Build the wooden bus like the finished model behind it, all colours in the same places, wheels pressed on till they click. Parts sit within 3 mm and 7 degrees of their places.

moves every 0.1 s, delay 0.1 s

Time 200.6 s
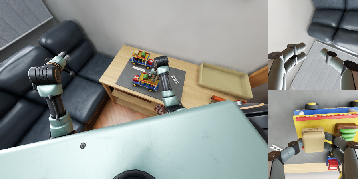C563 R545663359506598518407499537037t500473644i512528646m488528646e557628273 L396598348465543583428544447030t500524645i512476647m488477646e418626240

R500506499
R500505499
R500503499
hold
R501500499
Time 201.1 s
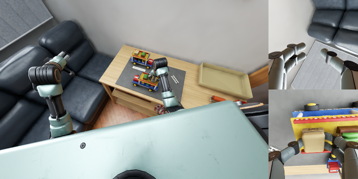C563 R544666359506598518407499537037t500473644i512528646m488528646e557628272 L396598348465543583428544447030t500524645i512476647m488477646e418626240

hold
R501500499499500500500
hold
hold
Rt500528489i500475492m500475492
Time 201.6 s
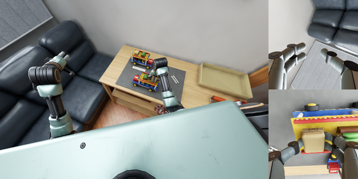C563 R545666359506598517407499537037t500473644i512528646m488528646e557628273 L396598348465543583428544447030t500524645i512476647m488477646e418626240

Rt500510497i500491498m500491498
Rt500499500i500501500m500501500
Rt500498500i500502500m500502500
Rt500498500i500503500m500503500
Rt500497500i500503500m500503500
Ri500503500m500503500
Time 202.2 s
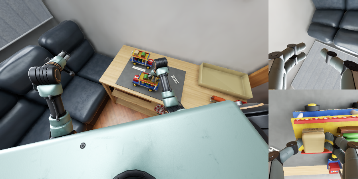C563 R545667358506598517407499537043t500470645i512531647m488531646e557628273 L396598348465543583428544447030t500524645i512476647m488477646e418626240

hold
R500498499t500498500
R500493499t500498501
R500487499t500498501
R500477500
R500471499t500499500
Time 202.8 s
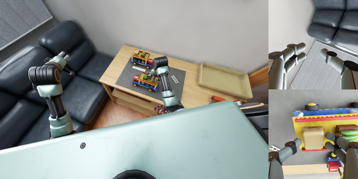C563 R544663358506598517407499537049t500466645i512533647m488533646e557628273 L396598348465543583428544447030t500524645i512476647m488477646e418626240

R500474499
R500482499
R501490499
hold
hold
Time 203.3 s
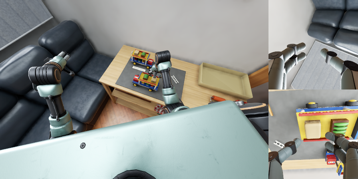C563 R545654358506598517407499537050t500465645i512533647m488533646e557627276 L396598348465543583428544447030t500524645i512476647m488477646e418626240

R500500499
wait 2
B504499500
B515495500
B531490500
B544486500
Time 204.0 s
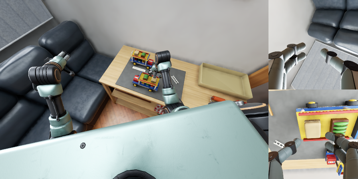C563 R545654359506598517407499537050t500465645i512533647m488533646e557627278 L396598349465542584428544447030t500524645i512476647m488477646e418627242

B548485500
B544485500
B530490500
B513495500
hold
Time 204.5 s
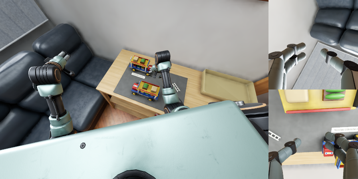C564 R544655357506599516407499537050t500465645i512533647m488533646e557626272 L396599347465544583428544447030t500524645i512476647m488477646e418626236

hold
hold
hold
hold
hold
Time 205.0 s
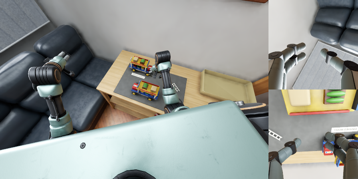C563 R544654359506598517407499537050t500465645i512533647m488533646e557627278 L396598349465543584428544447030t500524645i512476647m488477646e418627242

hold
hold
hold
hold
Rt500498501i500503501m500503501
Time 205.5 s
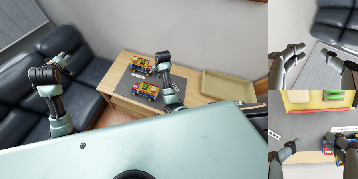C563 R544654358506598517407499537050t500465645i512533647m488533646e557627277 L397598348465543583428544447030t500524645i512476647m488477646e418626241

Rt500488503i500512503m500512503
Rt500475504i500526503m500524503
Rt500466500i500533500m500534500
Ri500529497m500527498
Rt500482496m500518497
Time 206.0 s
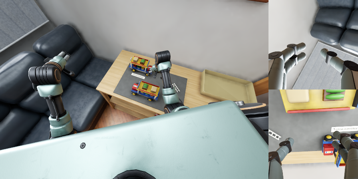C563 R544654358506598517407499537097t500442649i512557650m488556650e557627276 L396598348465543583428544447030t500524645i512476647m488477646e418626240

hold
hold
Rt500499499
R501499499500501500500t500509500i500492500m500493500
R504500499500503501500t500512500i500488500m500489500
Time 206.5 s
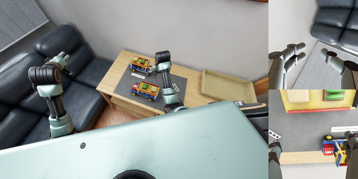C563 R544654358506598517407499537126t500425646i512574647m488573647e557627276 L396598348465543583428544447030t500524645i512476647m488477646e418626240

R508503499500507501500t500512499i500489499m500490499
R513506499499511502500t500509499i500490499m500491499
R518508500499516503500t500507500i500489500m500490500
R523511500499522504500t500506500i500488500m500489500
R526513500499526504500t500505500i500488500m500489500
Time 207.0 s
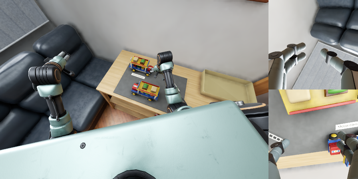C563 R549656359506599515414497550099t500441645i512557647m488558647e563626277 L397598348465543583428544447030t500524645i512476647m488477646e418626240

R529514499498529504500t500506500i500488496m500489499
R530514500498530504500t500507500i500488491m500489494
R530515500499531504500t500508500i500487485m500488489
R528515499499530503500t500509497i500489487m500487485
R528515499498530503500t500509494i500497493m500490489
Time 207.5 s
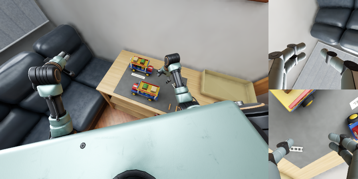C563 R563664359505599510449494586070t500451645i512536638m488539641e577624277 L396598348465543583428544447030t500524645i512476647m488477646e418626240

R528514500499531503500t500509491i500497498m500497494
R526513500499530503500t500512487m500498498
R526514499499530503500t500514493i500493498m500497498
R526514500499530502500t500498501i500499500m500499500
R526514499499531502500t500498499
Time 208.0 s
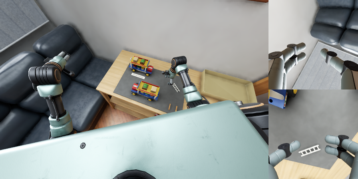C563 R577672359503600504501496600043t500468632i512529631m488529630e587620278 L396598348465543583428544447030t500524645i512476647m488477646e418626240

R525514500499531502500t500499496
R525514499499531501500t500503495i500501500
R524514500500531501500t500502499i500498499m500498500
R524514499500531501500t500509498i500491497m500491497
R524515499500531501500t500501499i500501500m500500501
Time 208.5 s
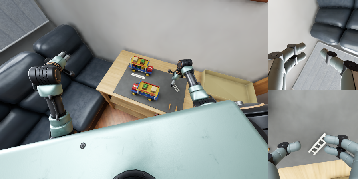C563 R590680359502600501553498585043t500468630i512528631m488529631e593617279 L396598348465543583428544447030t500524645i512476647m488477646e418626240

R523516499500529501500i500503501m500502501
R521516499500528501500t500497500
R519516499500525500500m500502500
R514514500500519500500
R509513499500513500500
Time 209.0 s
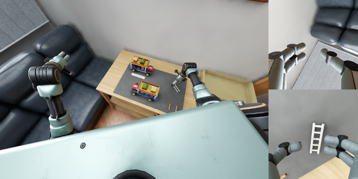C563 R601689359500600500588500548041t500470629i512529631m488528631e595614281 L396598348465543583427544447030t500524645i512476647m488477646e418626240

R504510499
R501506499501502500500
hold
hold
hold
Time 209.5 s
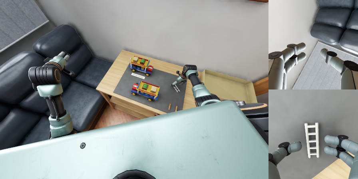C563 R604694359499600500593500537042t500470629i512529631m488529631e595614283 L396598348465543583428544447030t500524645i512476647m488477646e418626240

hold
R500501499
R500504499
R499508498
R499510498
R499511498500500499500
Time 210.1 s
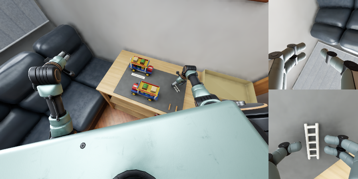C563 R604696359499600500593500537042t500470629i512529631m488529631e594614283 L396598348465543583428544447030t500524645i512476647m488477646e418626240

R500509499
R500508498
R500505499
R500503499
R500502500
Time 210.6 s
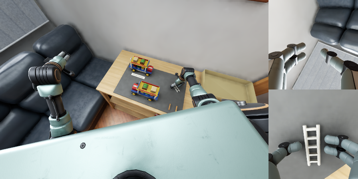C563 R604701359500600500593500537042t500470629i512529631m488529631e591615285 L396598348465543583428544447030t500524645i512476647m488477646e418626240

hold
hold
Rt500506500i500496500m500496500
Ri500495500m500495500
Rt500506500
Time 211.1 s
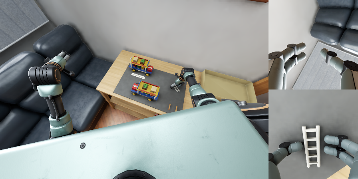C563 R604701359500600500593499537038t500472629i512528630m488527630e591615285 L396598348465543583428544447030t500524645i512476647m488477646e418626240

R499499498i500495500m500495500
Ri500495500m500495500
Rt500501500i500495500m500495500
R500500499t500502500i500495500m500495500
Rt500498500i500500501m500500501
Rt500500499i500500499m500499499
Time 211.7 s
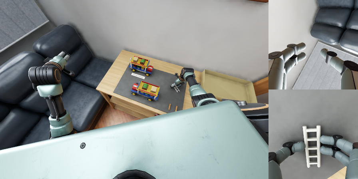C563 R604701359500600500593500537026t500477629i512520631m488520631e591615285 L396598348465543583428544447030t500524645i512476647m488477646e418626240

Rt500502499i500499499m500499499
hold
Rt500504500i500497500m500497500
hold
Rt500503499
Ri500497499m500497499
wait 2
R500498499
R500496499
R500493499
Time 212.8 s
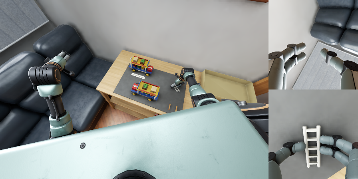C563 R604701359500600500593500537025t500477629i512520630m488519630e591615285 L396598348465543583428544447030t500524645i512476647m488477646e418626240

R500491499
R498487498500498502500
R495485496499496505500
R489480492499491512500
R482477488500485520500
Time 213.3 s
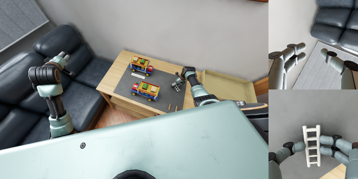C563 R603697358497600500592502539024t500477629i512519630m488519630e594614283 L396598348465543583428544447030t500524645i512476647m488477646e418626240

R474475483503479528500
R469476481506477533500
R467477479510479535500
R466478478513481536500
R465480477518484536500
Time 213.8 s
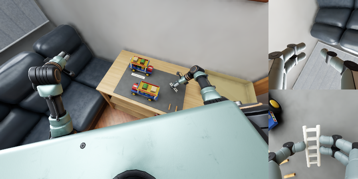C563 R589685351453588498564536568024t500477629i512519630m488519630e604611276 L396598348465543583427544447030t500524645i512476647m488477646e418626240

R464481477521487536500
R463482477524492534500
R461483476527497532500
R461485476530503530500
R461487475530508528500
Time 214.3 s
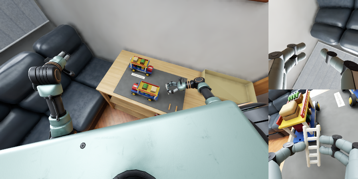C563 R570675340411545511527531591024t500477629i512519630m488519630e608612264 L396598348465543583427544447030t500524645i512476647m488477646e418626240

R465491478527511522500
R471496482523512516500
R481502488515509510500
R490507494508505505500
R496506498
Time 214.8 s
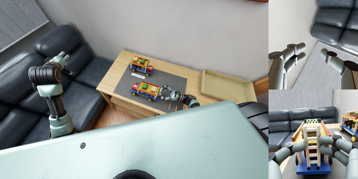C563 R554671331407503536536501593024t500477629i512519630m488519630e600620248 L396598348465543583428544447030t500524645i512476647m488477646e418626241

R499502499501500501500
R500499499
hold
hold
hold
R500501499
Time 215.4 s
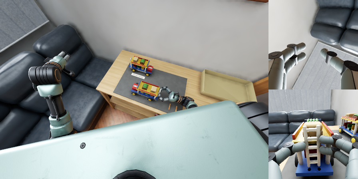C563 R553673330407500538538499593024t500477629i512519630m488519630e598621249 L396598348465543583428544447030t500524645i512476647m488477646e418626241

R500503499500501500500
R500505499500502500500
R500506499
R500507499
R500506499
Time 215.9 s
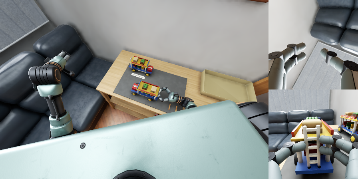C563 R553675330408500539539499592024t500477629i512519630m488519630e597622249 L396598348465543583428544447030t500524645i512476647m488477646e418626241

R500505499
R500504499
R500502499
R500501499
hold
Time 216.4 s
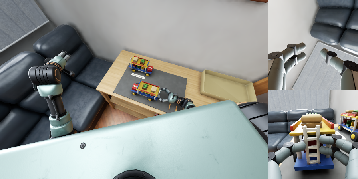C563 R553678330408500539539499592024t500477629i512519630m488519630e595623251 L396598348465543583428544447030t500524645i512476647m488477646e418626241

hold
hold
Rt500502500i500499500m500498500
Rt500501500i500499500m500499500
Rt500498500i500502500m500502500
Rt500497500i500503500m500503500
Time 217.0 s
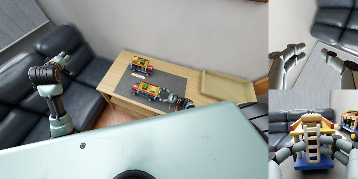C563 R553678330408500539539499592024t500477629i512519630m488519631e595623252 L396598348465543583428544447030t500524645i512476647m488477646e418626241

Rt500494500i500506500m500506500
Rt500492500i500510500m500510500
Rt500494501
Rt500496500
hold
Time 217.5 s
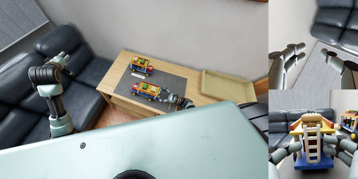C563 R553678330408500539539499592041t500470629i512528631m488528631e595623252 L396598348465543583428544447030t500524645i512476647m488477646e418626241

hold
R502498498
R508498495
R517491492500501499500t500497504i500507507m500507507
R525480488501502499500t500492512i500515516m500515516
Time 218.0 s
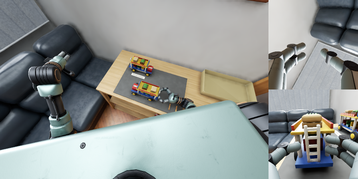C563 R555678329408500539539499592045t500468629i512530631m488530631e596622251 L396598348465543583428544447030t500524645i512476647m488477646e418626240

R529469486t500484515i500515514m500515514
R528463486
R521466490500499501500i500504502m500504502
R513475493
R507486497499499501500i500501501
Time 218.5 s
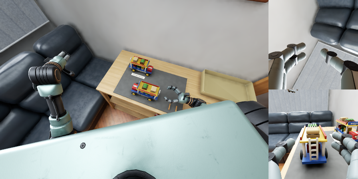C563 R568663324408501540540499592079t500451646i512547646m488547646e611611242 L396598348465543583427544447030t500524646i512476647m488477646e418626241

hold
hold
hold
hold
hold
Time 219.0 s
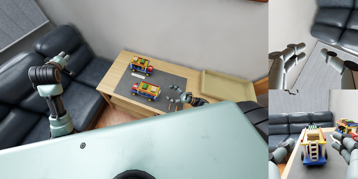C563 R569661323408501539539500592079t500451645i512548647m488548646e614608241 L396598348465543583428544447030t500524645i512476647m488477646e418626241

hold
hold
hold
hold
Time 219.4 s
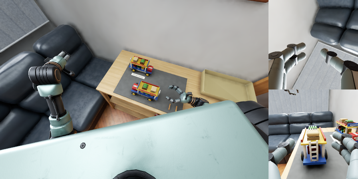C563 R569661324408501539539500592079t500451645i512548647m488548646e614608241 L396598348465543583428544447030t500524645i512476647m488477646e418626241

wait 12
R500498499
done
